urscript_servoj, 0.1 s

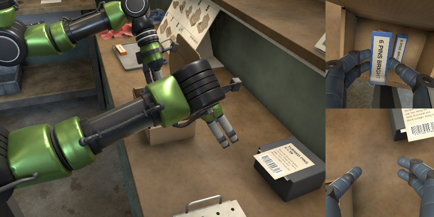R joints -7 -7 110 42 -72 84, 524 -98 123, 50 6 -86, 0 -100 -7, 60, tips 0 -39 145, 12 37 146, -12 38 146. L joints -4 -10 116 36 -92 102, 432 144 111, 14 6 -99, 10 -99 -5, 24, tips 0 20 145, 12 -21 147, -12 -21 147. Torso joints 757. Base. Camera 247 -534 554, 23 77 -60, 96 -29 0
servoj([-0.1147, -0.1271, 1.9207, 0.7402, -1.2489, 1.4729]) # right
rq_move(134) # right
set_thumb([0.000, -0.039, 0.145]) # right
set_index([0.012, 0.037, 0.146]) # right
set_middle([-0.012, 0.038, 0.146]) # right
servoj([-0.0634, -0.1678, 2.0316, 0.6200, -1.6012, 1.7813]) # left
rq_move(207) # left
set_thumb([0.000, 0.020, 0.145]) # left
set_index([0.012, -0.021, 0.147]) # left
set_middle([-0.012, -0.021, 0.147]) # left
set_torso([0.757])
set_base([0.000, 0.000, 0.0000])

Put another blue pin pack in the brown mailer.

rq_move(133) # right
set_index([0.012, 0.038, 0.146]) # right
servoj([-0.1757, -0.1441, 1.9239, 0.6328, -1.5417, 1.7206]) # left
rq_move(237) # left
set_thumb([0.000, 0.000, 0.137]) # left
set_index([0.012, -0.003, 0.140]) # left
set_middle([-0.012, -0.002, 0.140]) # left
set_base([0.000, 0.000, -0.0002])
